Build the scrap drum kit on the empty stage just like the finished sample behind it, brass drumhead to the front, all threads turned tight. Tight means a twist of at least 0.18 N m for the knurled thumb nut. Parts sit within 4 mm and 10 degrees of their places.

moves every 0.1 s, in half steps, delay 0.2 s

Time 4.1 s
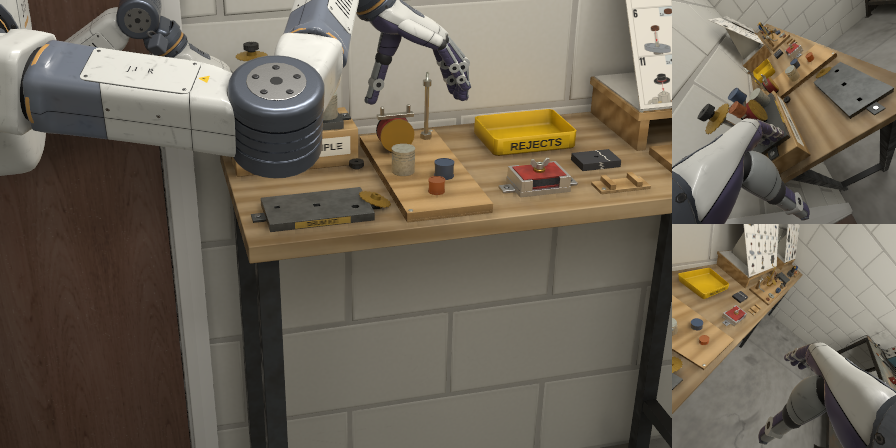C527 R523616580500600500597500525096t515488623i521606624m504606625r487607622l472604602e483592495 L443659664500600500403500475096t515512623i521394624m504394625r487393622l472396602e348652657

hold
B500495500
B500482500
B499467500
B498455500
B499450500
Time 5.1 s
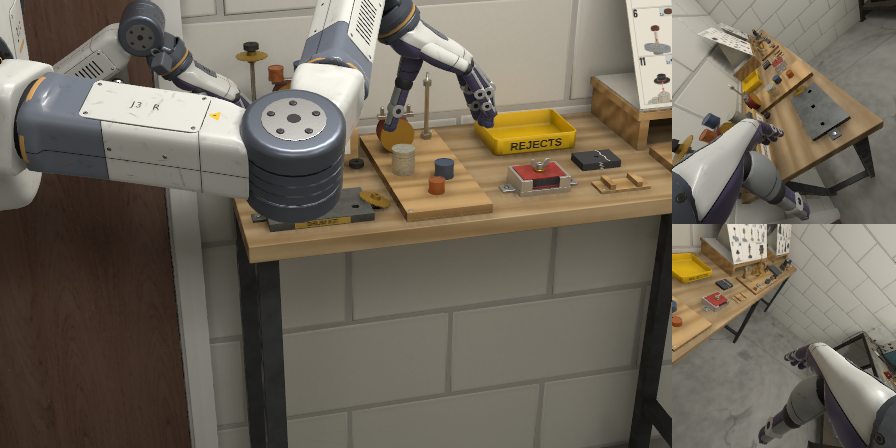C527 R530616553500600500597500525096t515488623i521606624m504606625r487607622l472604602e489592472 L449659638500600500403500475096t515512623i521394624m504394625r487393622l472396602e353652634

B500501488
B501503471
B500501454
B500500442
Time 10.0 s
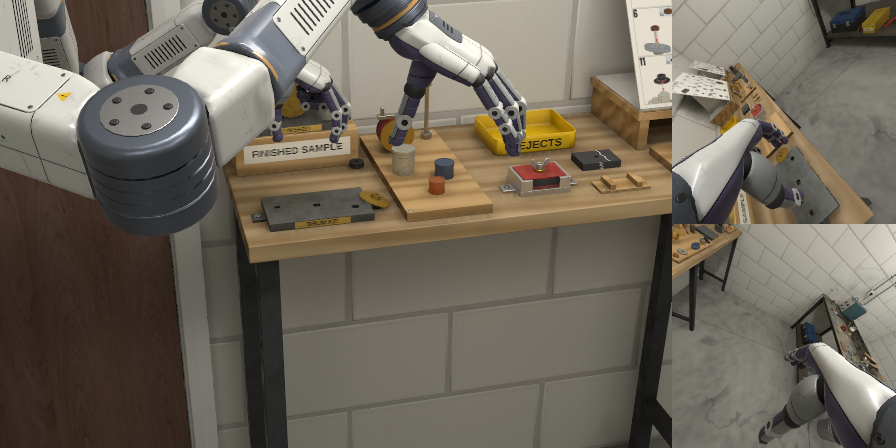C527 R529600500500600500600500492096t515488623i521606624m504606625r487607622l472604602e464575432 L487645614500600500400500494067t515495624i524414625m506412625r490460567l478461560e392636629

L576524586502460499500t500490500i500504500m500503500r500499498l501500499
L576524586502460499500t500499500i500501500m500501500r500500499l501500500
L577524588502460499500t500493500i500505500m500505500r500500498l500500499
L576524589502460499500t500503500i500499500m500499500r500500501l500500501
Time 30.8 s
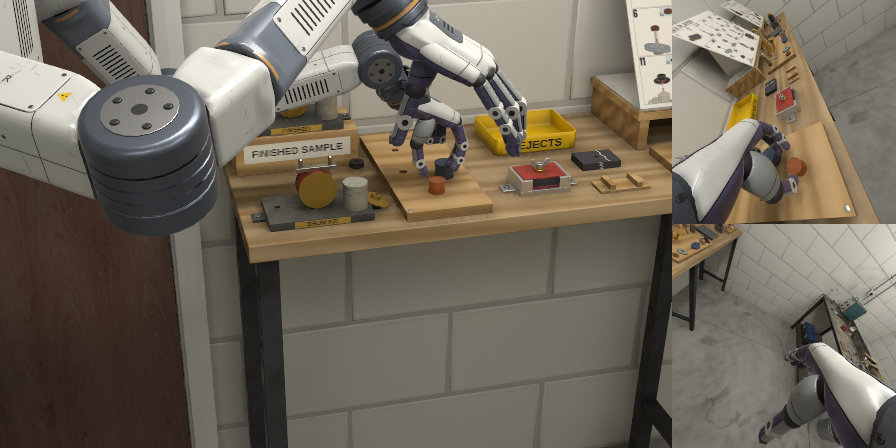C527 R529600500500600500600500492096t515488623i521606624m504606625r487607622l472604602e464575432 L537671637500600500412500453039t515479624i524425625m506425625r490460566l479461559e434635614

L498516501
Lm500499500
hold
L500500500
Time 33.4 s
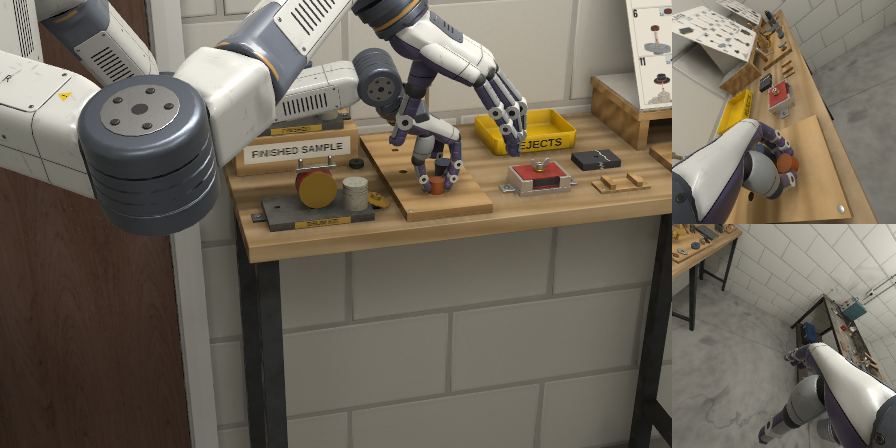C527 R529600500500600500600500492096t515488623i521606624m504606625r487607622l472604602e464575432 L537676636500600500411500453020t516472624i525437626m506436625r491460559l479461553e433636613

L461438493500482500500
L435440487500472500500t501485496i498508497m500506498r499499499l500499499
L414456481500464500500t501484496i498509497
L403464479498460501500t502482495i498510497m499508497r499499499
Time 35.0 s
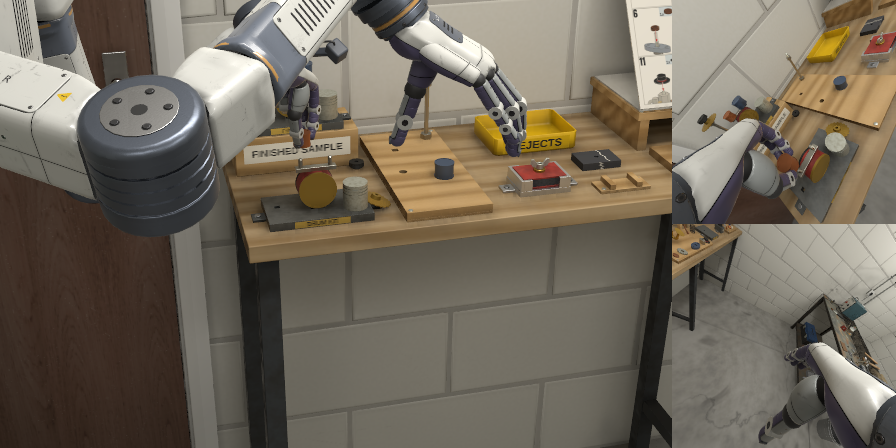C527 R529600500500600500600500492096t515488623i521606624m504606625r487607622l472604602e464575432 L483650625500600500473500404020t516472624i524437626m506437625r490457556l478458550e407648597

hold
hold
hold
L500502500
L502506499
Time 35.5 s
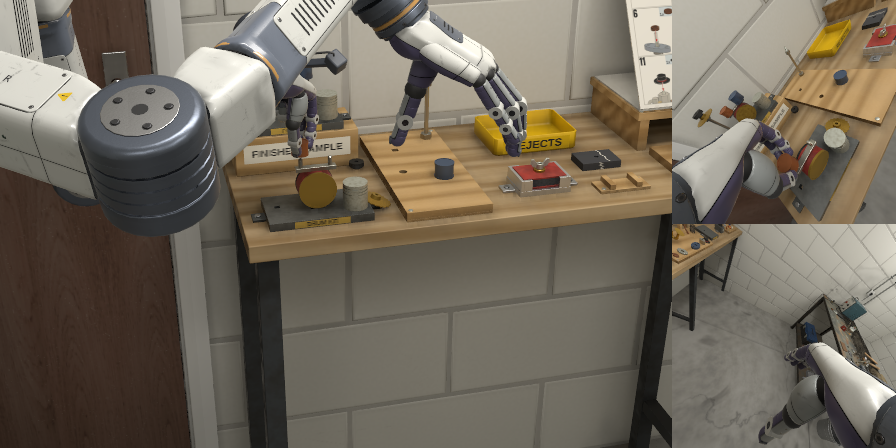C527 R529600500500600500600500492096t515488623i521606624m504606625r487607622l472604602e464575432 L482654625499600500474500404020t516472624i524437626m506437625r490457556l478458550e405649596

L502508499
L500510500
L500510500
L500510500
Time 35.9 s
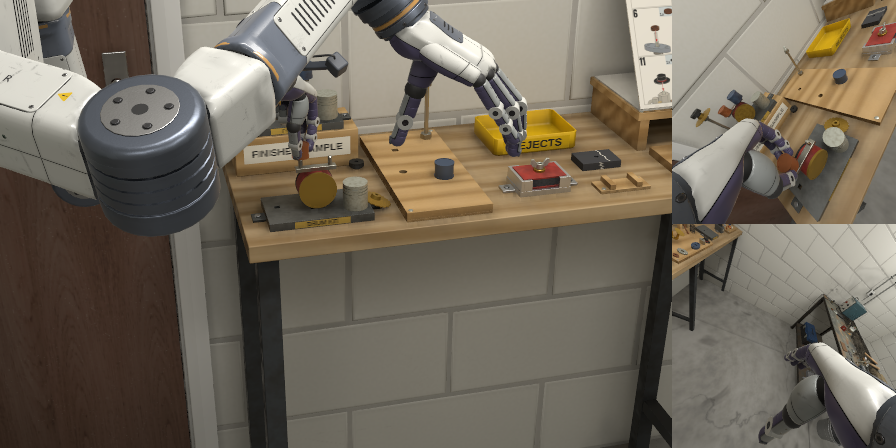C527 R529600500500600500600500492096t515488623i521606624m504606625r487607622l472604602e464575432 L482655625499600500474499404020t516472624i524437626m506437625r490457556l478458550e404649595

L500506500
hold
Lt500483495
hold
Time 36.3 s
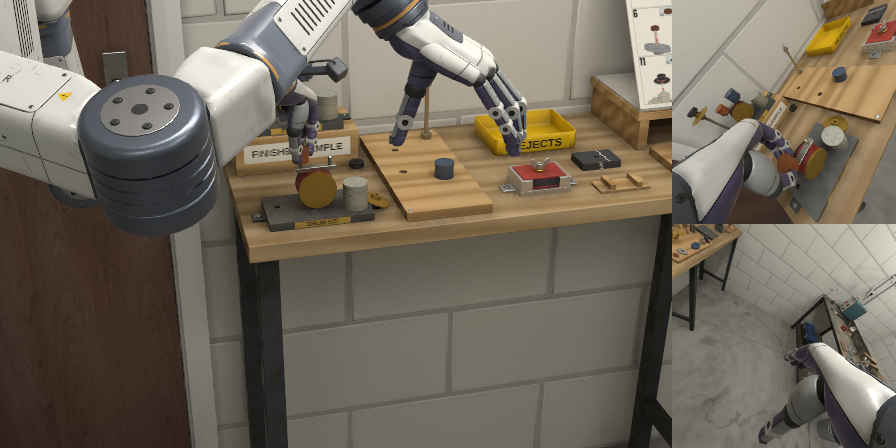C527 R529600500500600500600500492096t515488623i521606624m504606625r487607622l472604602e464575432 L482657625499600500474499404020t516472624i524437626m506437625r490457556l478458550e403649595

hold
L499506498
L499512498e491500504
L500516500
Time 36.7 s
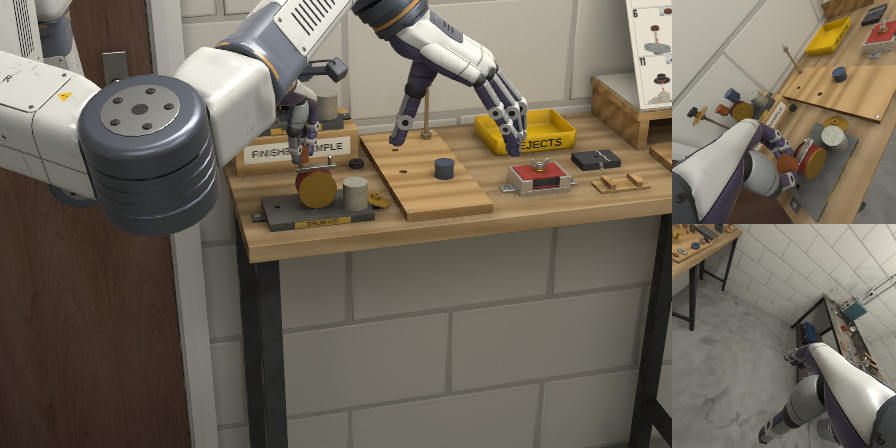C527 R529600500500600500600500492096t515488623i521606624m504606625r487607622l472604602e464575432 L482657625499600500474499404020t515472624i524437626m506436625r490457556l478458550e403649595

L501514502
L500510500
hold
hold
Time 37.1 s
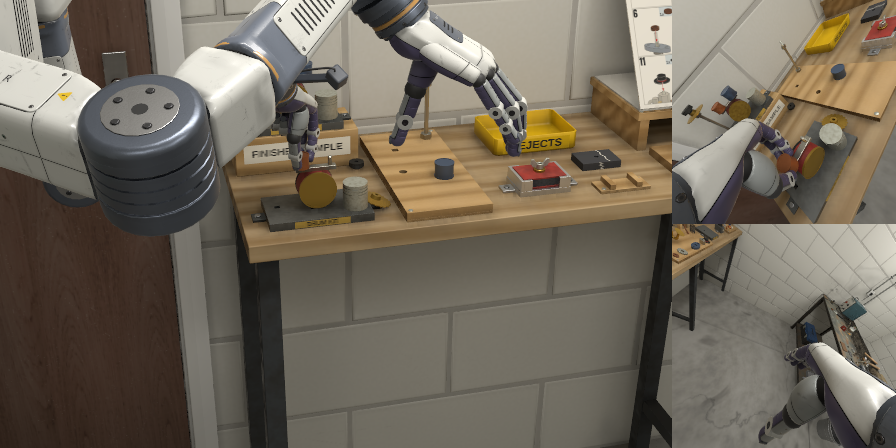C527 R529600500500600500600500492096t515488623i521606624m504606625r487607622l472604602e464575432 L482660625499600500474500404019t515472624i524438626m505437625r490457556l478458550e402649595

hold
L500502500t501491498i499505499m500504499
L500498500t500499500i500500501m500500501
L500490500t500502500i500498500m500498500
L503480501t500504500i500496500m500496500
L513460505500502500500t500510500i500487499m500490499r500501502l500501501
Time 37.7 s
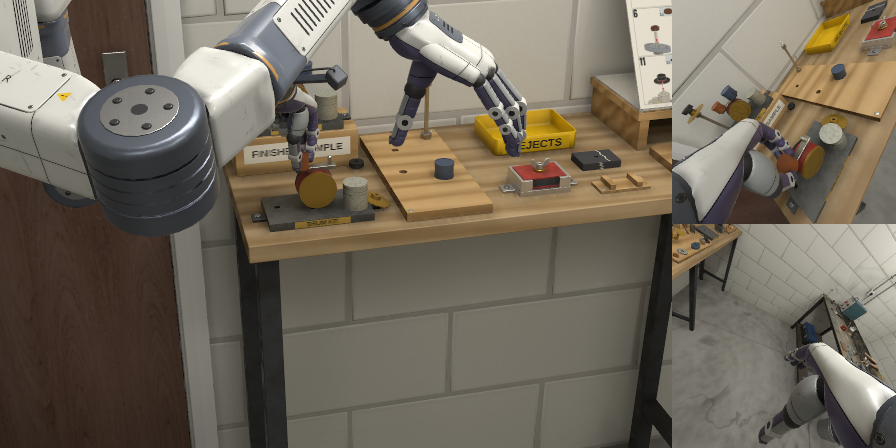C527 R529600500500600500600500492096t515488623i521606624m504606625r487607622l472604602e464575432 L482660625499600500474500404021t515472624i524437626m505436626r490457556l478458550e402649595

L529448514500508500500t500510500i500488499m500489499r500503503l501502505
L557466526500516500500t500505500i500493499m501494500r500502506l500501504
L582494538500522500500r500501504l501502504
L596512543500526500500r500500503l500501504e553480539
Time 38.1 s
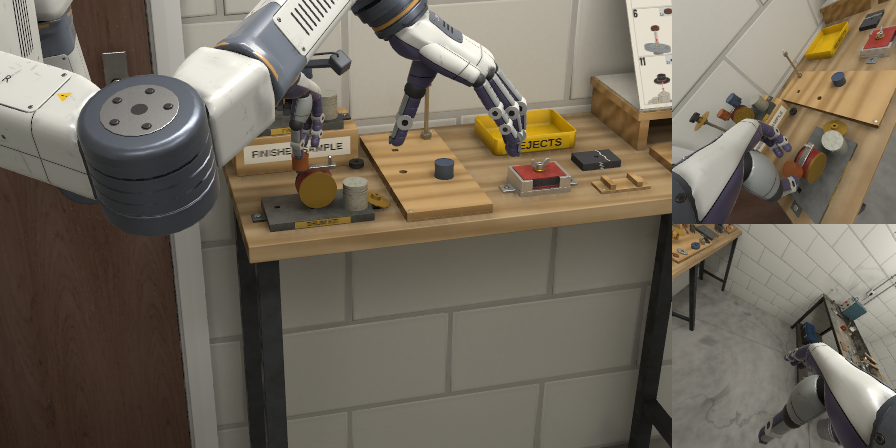C527 R529600500500600500600500492096t515488623i521606624m504606625r487607622l472604602e464575432 L485653626499600500472500404039t515481625i524426626m505427625r490459557l478459552e407648597

L598516547501526497500t500499500r500500502l501501504e552478540
L599518546501526497500r500500502e552476537
L598518544501526497500r500500502e553472534
L598518544501528497500r500500502l500500501
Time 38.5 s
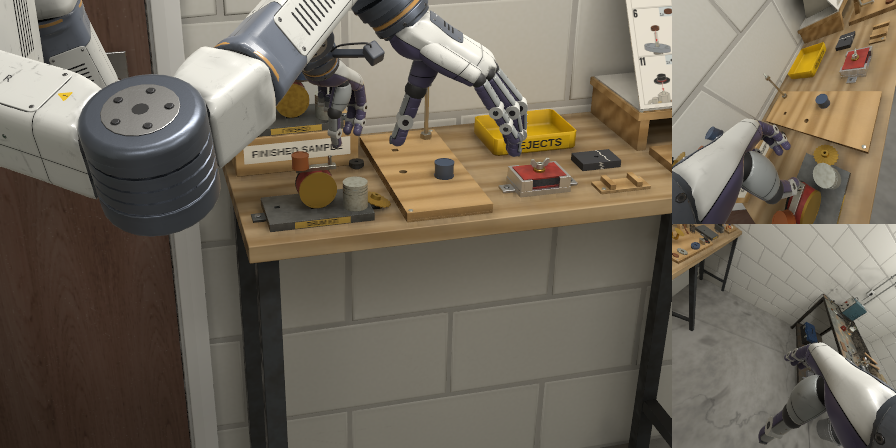C527 R529600500500600500600500492096t515488623i521606624m504606625r487607622l472604602e464575432 L502653634499600500456499410041t515482625i524425625m506425626r490460562l478461557e419644605

L598520544501528497500r500500502l500500501
L598520544501526497500r500500502
L598520544501526497500
L589518541501524497500
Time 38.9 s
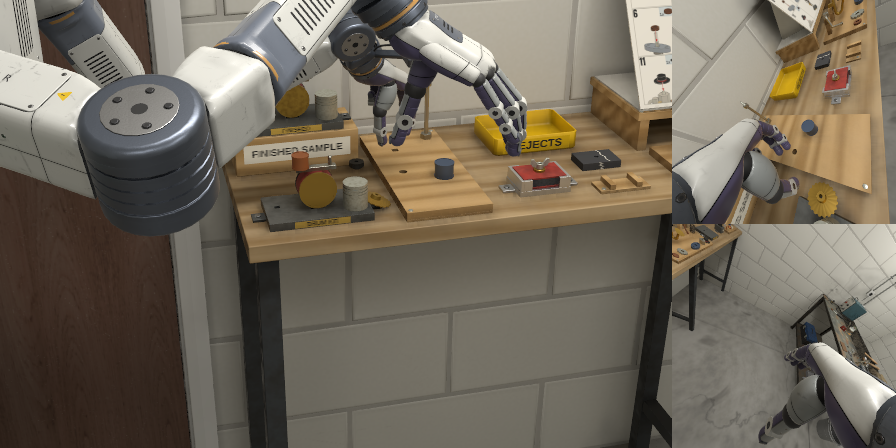C527 R529600500500600500600500492096t515488623i521606624m504606625r487607622l472604602e464575432 L521657643499600500441500420041t515481625i524425625m506425626r490460565l479461559e430638611

L574520534501520497500
L545524520501514497500
L520526508
L504518502
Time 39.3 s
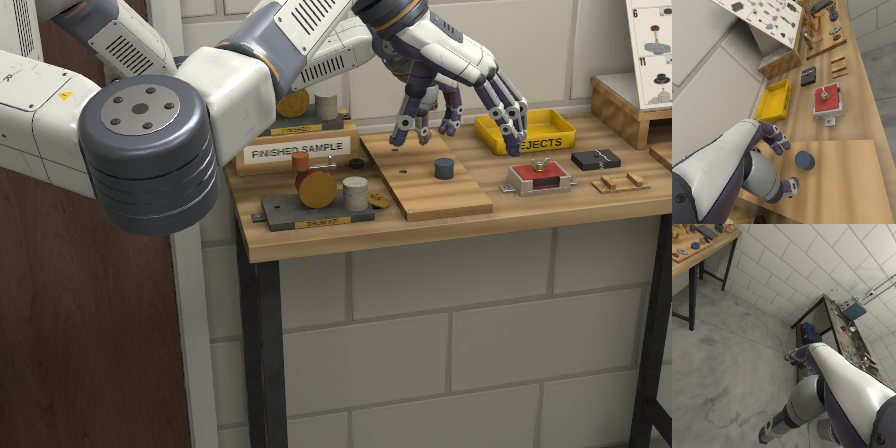C527 R529600500500600500600500492096t515488623i521606624m504606625r487607622l472604602e464575432 L539661651500600500429500430041t515481625i524425625m506425626r490460566l479461560e442629616

L499508498
L499502498
hold
hold
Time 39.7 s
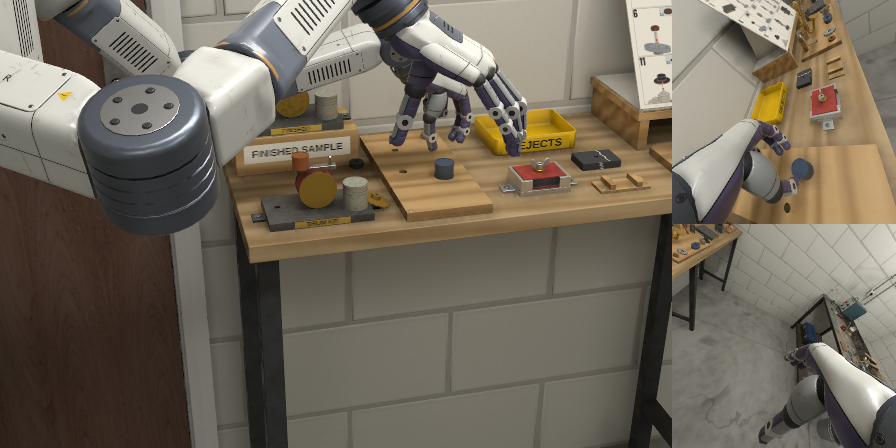C527 R529600500500600500600500492096t515488623i521606624m504606625r487607622l472604602e464575432 L541664652501600500427500432041t515481625i524425625m506425626r490460566l479461560e443629616

L502512499t500504500i499497500m500496500
L502524499
L501540497
L499550498i500499500
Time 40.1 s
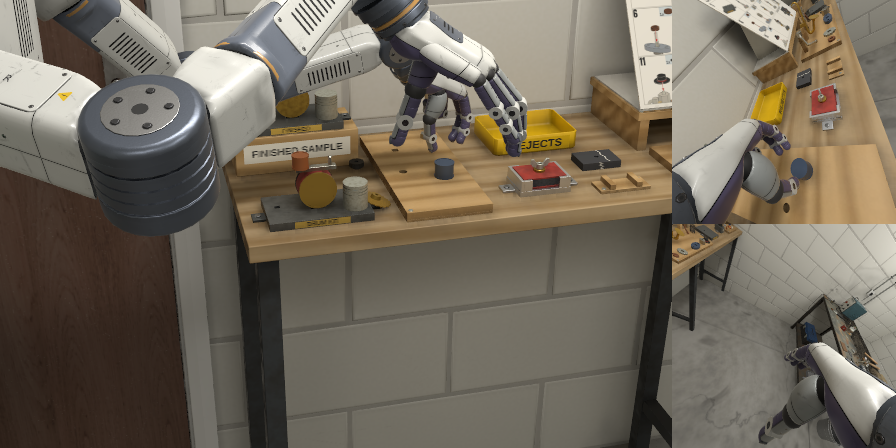C527 R529600500500600500600500492096t515488623i521606624m504606625r487607622l472604602e464575432 L541665652501600500427501432042t515482625i524425625m506425626r490460566l479461560e443629616

L499548498
L500534500
L500516500
hold
